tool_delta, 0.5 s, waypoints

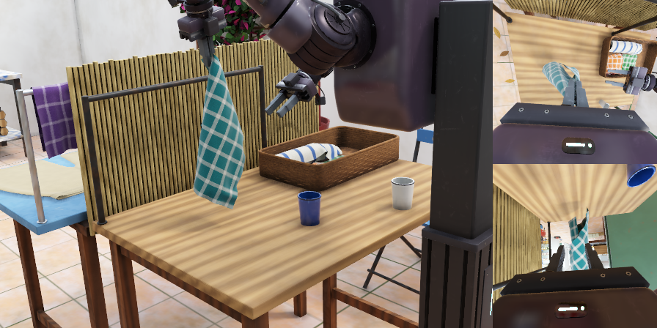R 64 323 1532, -67 53 -52, 62 0 -79, 40. L -102 161 1412, 8 95 29, 75 -25 62, 2. Camera 583, -2 29 96, 100 5 0

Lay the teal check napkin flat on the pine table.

R475499498497500498500 L496499502496492555499
